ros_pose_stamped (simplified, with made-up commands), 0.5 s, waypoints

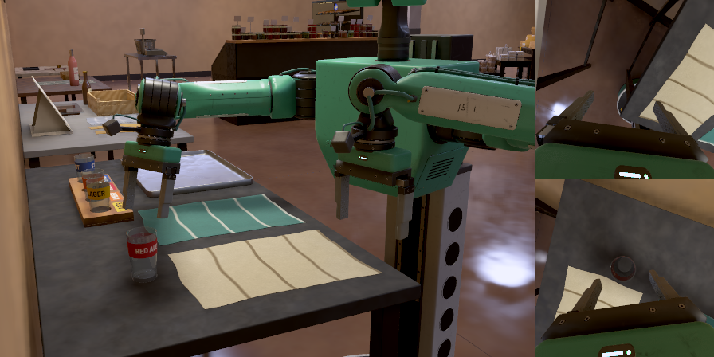R 651 -107 999, 25 6 -97, 24 -97 0, 87. L 456 281 1030, 0 0 -100, 0 -100 0, 110. Base. Camera 1111 812 1330, -62 -74 -27, -77 64 -1
right_pose: {position: {x: 0.6509, y: -0.1066, z: 0.9993}, orientation: {x: -0.984, y: -0.120, z: -0.128, w: 0.016}}
right_gripper: {position: 0.0869}
left_pose: {position: {x: 0.4559, y: 0.2809, z: 1.0302}, orientation: {x: 1.000, y: 0.000, z: -0.001, w: 0.001}}
left_gripper: {position: 0.1100}
base: {forward: 0.0000, left: 0.0000, turn_left: 0.000}

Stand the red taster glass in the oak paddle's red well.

right_pose: {position: {x: 0.6711, y: -0.1003, z: 0.9224}, orientation: {x: -0.984, y: -0.120, z: -0.128, w: 0.016}}
left_pose: {position: {x: 0.4561, y: 0.2810, z: 1.0301}, orientation: {x: 1.000, y: 0.000, z: 0.000, w: 0.001}}
base: {forward: 0.0000, left: 0.0001, turn_left: 0.000}
